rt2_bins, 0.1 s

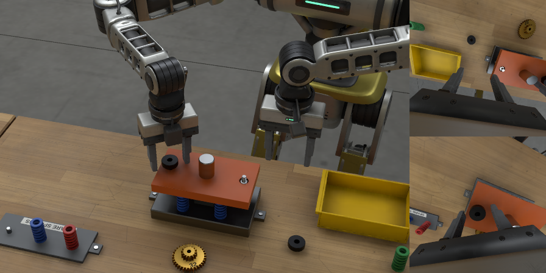R 471 -196 117, 0 0 -100, -68 73 0, 58. L 436 40 184, 0 0 -100, 15 -99 0, 62. Base. Camera 1308 252 972, -70 -31 -64, -40 92 -1

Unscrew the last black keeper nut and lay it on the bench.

0 128 128 128 128 128 82 121 128 128 128 128 128 128 111 128 128 128
